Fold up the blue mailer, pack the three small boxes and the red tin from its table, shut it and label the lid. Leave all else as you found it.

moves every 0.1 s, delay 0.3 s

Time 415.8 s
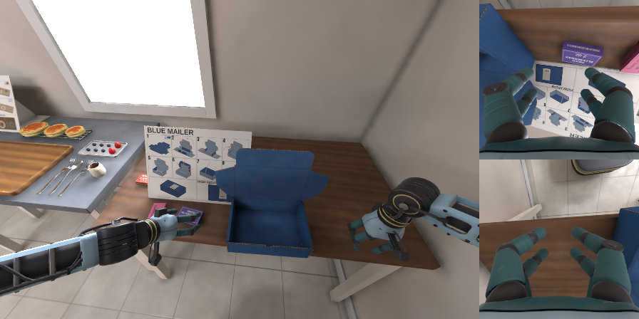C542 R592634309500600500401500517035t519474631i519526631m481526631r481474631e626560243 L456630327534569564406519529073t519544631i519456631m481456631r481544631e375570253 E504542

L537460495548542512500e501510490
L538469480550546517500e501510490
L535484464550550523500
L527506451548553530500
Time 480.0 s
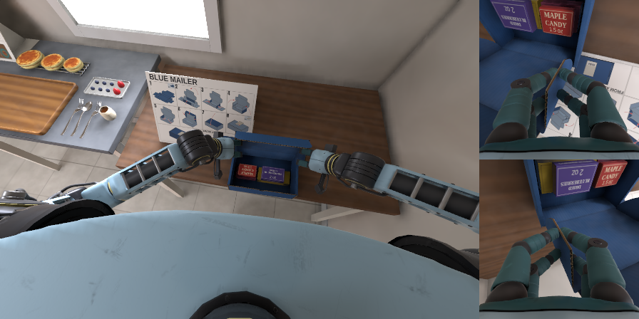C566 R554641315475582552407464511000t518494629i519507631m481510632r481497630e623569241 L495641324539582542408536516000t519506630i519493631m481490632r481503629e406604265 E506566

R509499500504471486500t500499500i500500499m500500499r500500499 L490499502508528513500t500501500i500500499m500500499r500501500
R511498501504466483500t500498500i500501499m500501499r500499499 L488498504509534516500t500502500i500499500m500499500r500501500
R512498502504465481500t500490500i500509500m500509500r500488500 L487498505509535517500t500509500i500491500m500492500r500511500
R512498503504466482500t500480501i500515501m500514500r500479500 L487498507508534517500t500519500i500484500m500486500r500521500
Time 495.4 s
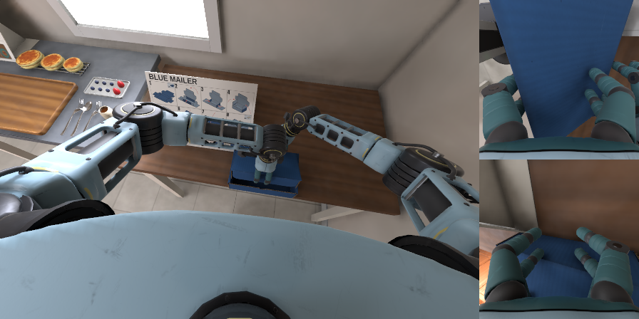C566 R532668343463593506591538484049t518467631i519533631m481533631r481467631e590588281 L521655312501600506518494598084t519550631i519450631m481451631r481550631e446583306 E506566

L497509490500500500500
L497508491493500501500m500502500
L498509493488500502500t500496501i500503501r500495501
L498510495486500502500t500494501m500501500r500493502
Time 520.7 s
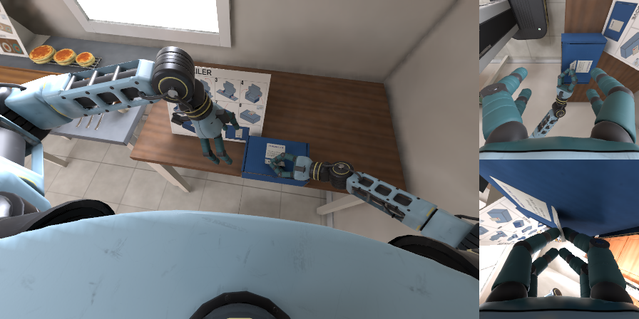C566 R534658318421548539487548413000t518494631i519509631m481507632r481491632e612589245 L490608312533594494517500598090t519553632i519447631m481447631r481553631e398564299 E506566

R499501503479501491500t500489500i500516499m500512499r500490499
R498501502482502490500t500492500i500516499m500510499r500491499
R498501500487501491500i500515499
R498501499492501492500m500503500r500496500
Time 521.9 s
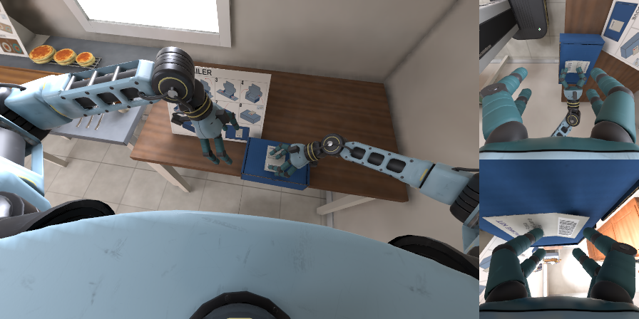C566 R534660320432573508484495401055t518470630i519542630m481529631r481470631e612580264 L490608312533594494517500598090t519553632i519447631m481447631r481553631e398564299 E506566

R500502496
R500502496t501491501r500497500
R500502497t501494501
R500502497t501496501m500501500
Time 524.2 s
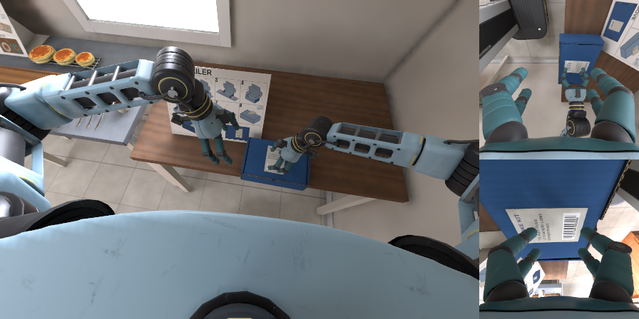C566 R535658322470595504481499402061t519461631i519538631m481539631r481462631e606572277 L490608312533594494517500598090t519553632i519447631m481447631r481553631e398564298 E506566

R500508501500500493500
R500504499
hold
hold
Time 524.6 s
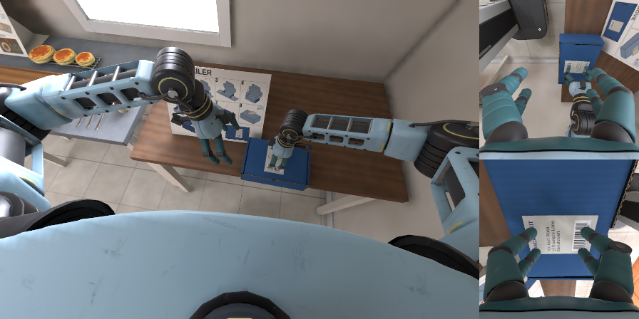C566 R536661325498600502480502402061t519461631i519538631m481539631r481462631e596573286 L491608312533594494517500598090t519553632i519447631m481447631r481553631e398564298 E506566

hold
R500501499
R500502499
R500504499
R500505499
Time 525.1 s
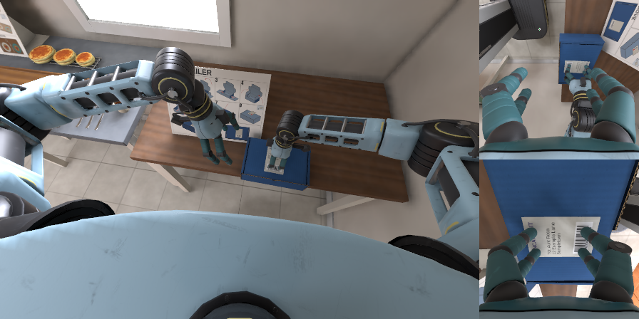C566 R536662326501600502480502402061t519461631i519538631m481539631r481462631e594573287 L490608312533594494517500598090t519553632i519447631m481447631r481553631e398564298 E506566

R500506499
hold
R500506499r500499500
Ri500501500
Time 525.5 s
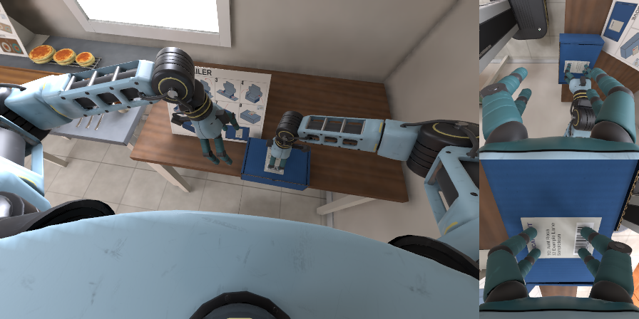C566 R536663326501600502480503402061t519461631i519538631m481539631r481462631e593574287 L490608312533594494517500598090t519553632i519447631m481447631r481553631e398564298 E506566

hold
hold
R500500500
Ri500501500r500498501
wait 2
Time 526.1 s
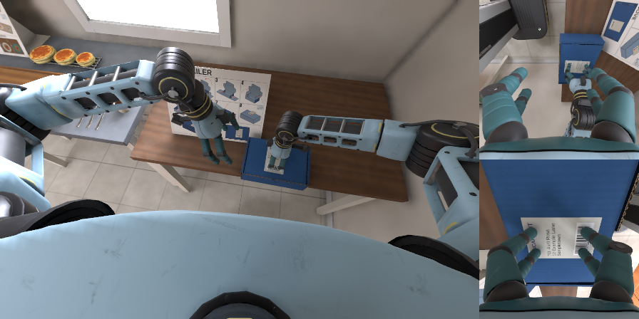C566 R536663326501600503480503402061t519461631i519539631m481539631r481462631e593574288 L491608312533594494517500598090t519553632i519447631m481447631r481553631e398564299 E506566

hold
hold
R500501499500500500500r500497500
R501502499501500500500
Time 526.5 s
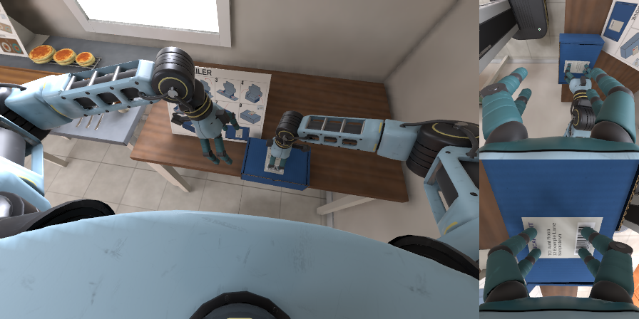C566 R536663326501600503480503402062t519461631i519539631m481539631r481462631e593574288 L490608312533594494517500598090t519553632i519447631m481447631r481553631e398564298 E506566

R501503498r500497500
R501504498502500500500
Rr500501500
hold
hold
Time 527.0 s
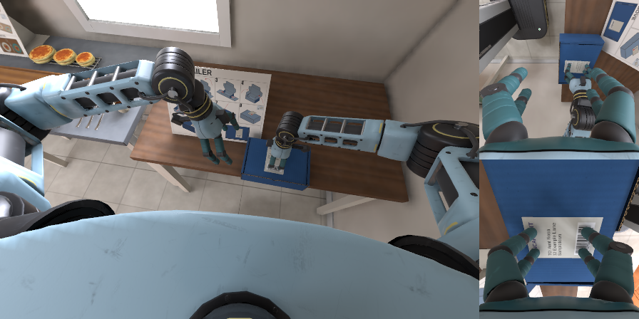C566 R536663326501600503480503402062t519461631i519539631m481539631r481460631e594574287 L491608312533594494517500598090t519553632i519447631m481447631r481553631e398564298 E506566

Ri500500501
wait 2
R501494499t500491500i500511501m500511501r500491500
R503484498i500513500m500513500
R512471494500500502500i500513500
R525463489499499505500i500504500m500504500
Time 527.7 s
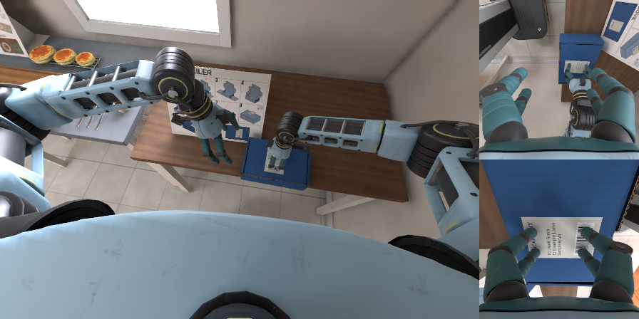C566 R536663326501600504480504402062t519461631i519539631m481539631r481461631e594574287 L491608312533594494517500598090t519553632i519447631m481447631r481553631e398564298 E506566

R541460482498499508500i500499500m500499500
R553461477498499511500
R560461473500499512500
R561460471501500512500
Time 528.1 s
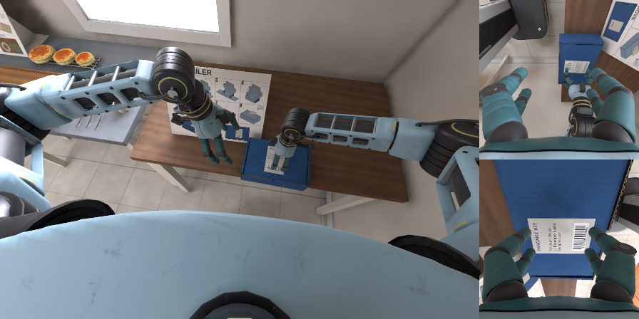C566 R539656324499600504480504402083t519452631i519551631m481550631r481452631e599570284 L491608312534594494517500598090t519553632i519447631m481447631r481553631e398564298 E506566

R561460471502500511500
R561461471502501510500
R559468472501501507500
R553475476499501505500
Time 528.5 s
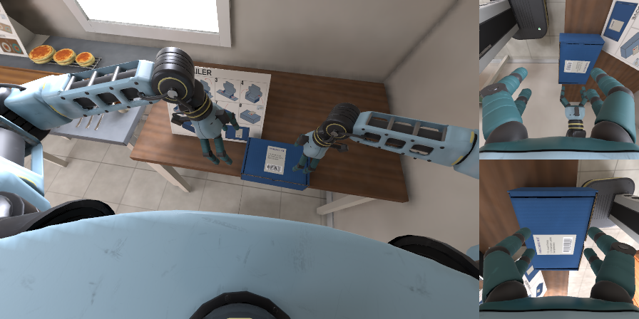C566 R556643317487599504481501402081t519452631i519549631m481548631r481452631e617562267 L490608312533594494517500598090t519553632i519447631m481447631r481553631e398564298 E506566

R537485483
hold
hold
R501499499
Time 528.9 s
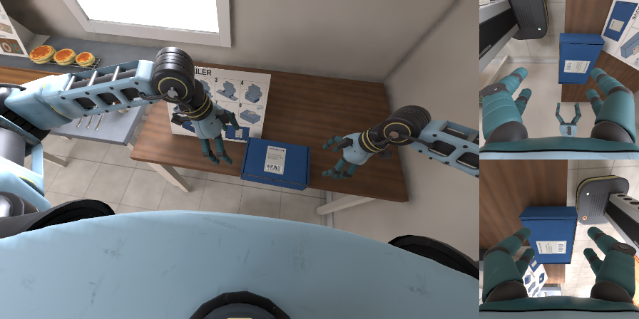C566 R573633309478597506480502402081t519452631i519549631m481548631r481452631e626553244 L490608312533594494517500598090t519553632i519447631m481447631r481553631e398564298 E506566

hold
hold
hold
hold
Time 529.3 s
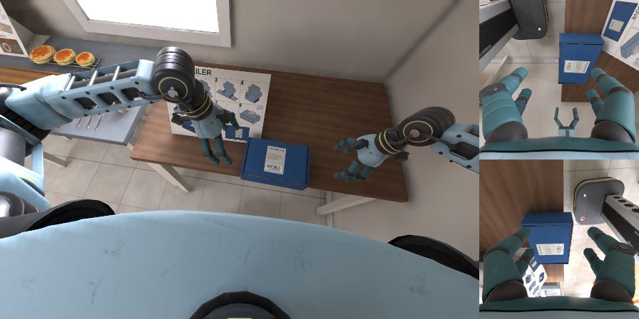C566 R580630306476597505480500402081t519452631i519549631m481548631r481452631e627552239 L490608312533594494517500598090t519553632i519447631m481447631r481553631e398564298 E506566

hold
hold
hold
hold
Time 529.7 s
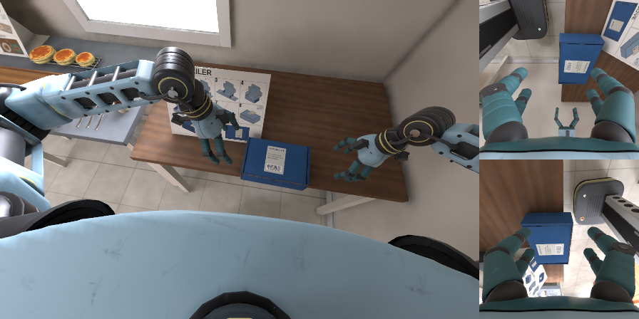C566 R580630306476597505480500402081t519452631i519549631m481548631r481452631e627552239 L490608312533594494517500598090t519553632i519447631m481447631r481553631e398564298 E506566

hold
hold
hold
hold
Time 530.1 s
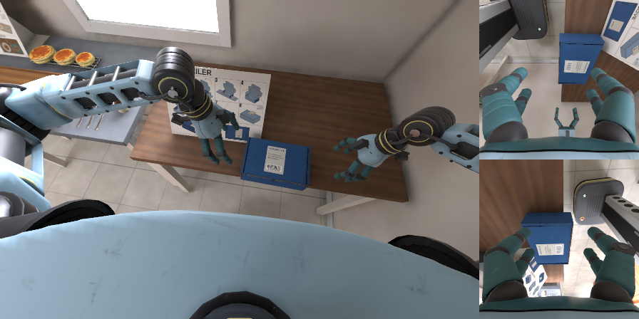C566 R580630306477597505480500402081t519452631i519549631m481548631r481452631e627552239 L490608312533594494517500598090t519553632i519447631m481447631r481553631e398564298 E506566

hold
hold
hold
hold
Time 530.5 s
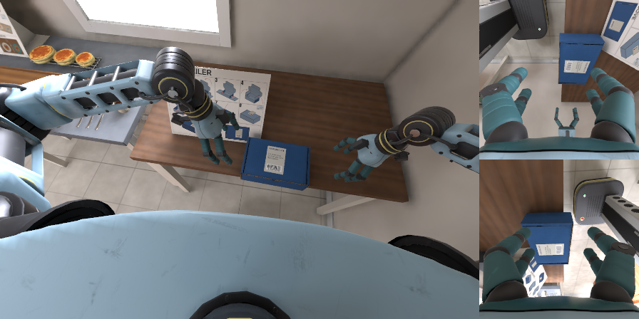C566 R580630306477597505480500402081t519452631i519549631m481548631r481452631e627552239 L490608312533594494517500598090t519553632i519447631m481447631r481553631e398564298 E506566

done
